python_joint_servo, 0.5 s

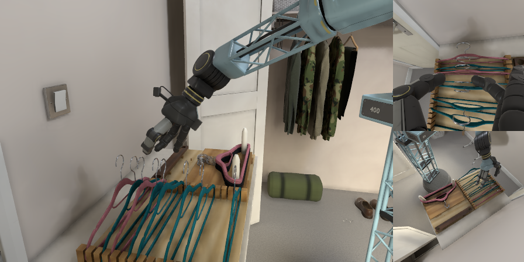R joints -39 69 -70 104 113 47 43, 886 -104 256, 62 -9 -78, -47 -84 -27, 55, tips 0 -40 163, 30 120 161, 0 38 165, -30 124 157. Torso joints 636. Base. Camera 948 653 541, -23 -93 -30, -97 25 -1
arm.servo_j([-0.675, 1.199, -1.221, 1.814, 1.970, 0.818, 0.752])
arm.gripper.move(0.055)
arm.move_thumb(0.000, -0.040, 0.163)
arm.move_index(0.030, 0.120, 0.161)
arm.move_middle(0.000, 0.038, 0.165)
arm.move_ring(-0.030, 0.124, 0.157)
torso.move(0.636)
base.move(0.000, 0.000, 0.000)

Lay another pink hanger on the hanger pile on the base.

arm.servo_j([-0.608, 1.273, -1.178, 1.722, 2.019, 0.805, 0.754])
arm.gripper.move(0.048)
arm.move_thumb(0.000, -0.038, 0.161)
arm.move_index(0.030, 0.124, 0.158)
arm.move_middle(0.000, 0.034, 0.162)
torso.move(0.635)
